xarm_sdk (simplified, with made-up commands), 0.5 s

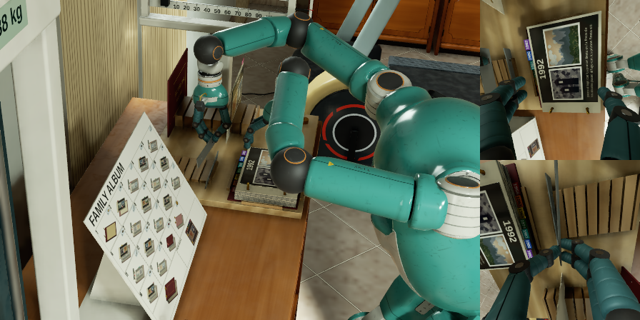R 500 -320 100, -7 7 -100, 92 -38 -9, 0, tips 0 -7 144, 12 7 146, -12 7 146. L 364 -214 120, 12 -18 -98, -88 43 -18, 112, tips 0 69 146, 12 -60 147, -12 -60 147. Base. Camera 691 1389 1104, -13 -84 -53, -99 12 5
right.set_servo_cartesian([499.5, -320.3, 100.0, -174.9, -2.1, 67.2])
right.set_gripper_position(0)
right.move_thumb(0.0, -6.7, 144.5)
right.move_index(11.5, 6.9, 146.2)
right.move_middle(-11.5, 6.6, 146.4)
left.set_servo_cartesian([363.5, -214.3, 120.5, -169.4, -6.0, -117.3])
left.set_gripper_position(756)
left.move_thumb(0.0, 68.8, 145.8)
left.move_index(11.5, -60.5, 146.6)
left.move_middle(-11.5, -60.3, 146.6)
base.move(0.0, 0.0, 0.0)

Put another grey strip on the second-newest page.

right.set_servo_cartesian([472.2, -301.2, 116.0, -161.5, -4.7, 50.2])
right.move_thumb(0.0, 14.1, 132.8)
right.move_index(11.5, -9.3, 137.7)
right.move_middle(-11.5, -10.7, 137.0)
left.set_servo_cartesian([378.6, -197.6, 140.7, -156.5, -7.0, -129.9])
left.set_gripper_position(501)
left.move_thumb(0.0, 51.8, 145.0)
left.move_index(11.5, -37.6, 146.7)
left.move_middle(-11.5, -37.5, 146.7)
